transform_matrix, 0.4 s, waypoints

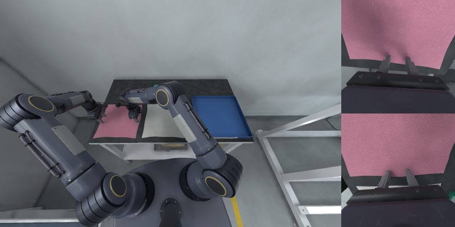R 509 151 778, 0 0 -100, 99 -14 0, 42. L 544 396 779, 0 0 -100, -99 14 0, 42. Base. Camera 44 -10 1474, 55 -10 -83, -17 -99 0
right matrix: 0.142 0.990 -0.002 0.509 0.990 -0.142 -0.002 0.151 -0.002 -0.002 -1.000 0.778; gripper: 0.042
left matrix: -0.138 -0.990 -0.002 0.544 -0.990 0.138 0.000 0.396 0.000 0.002 -1.000 0.779; gripper: 0.042
base: 0.000 0.000 0.000

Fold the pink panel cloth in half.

right matrix: 0.176 0.984 0.005 0.503 0.984 -0.176 -0.004 0.149 -0.003 0.006 -1.000 0.778
left matrix: -0.181 -0.984 -0.003 0.548 -0.984 0.181 -0.001 0.402 0.001 0.003 -1.000 0.778
base: 0.000 0.000 -0.001
